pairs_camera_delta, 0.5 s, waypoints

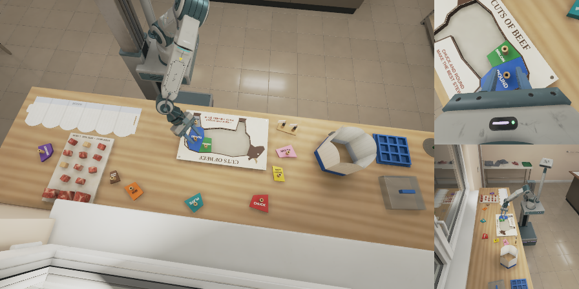R -106 -34 981, 48 59 65, -58 77 -27, 40. Base. Camera 1827, 0 -34 -94

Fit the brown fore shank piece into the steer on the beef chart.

position x=-183 y=+65 z=-43 rotation rx=-0.1 ry=+4.3 rz=+10.7
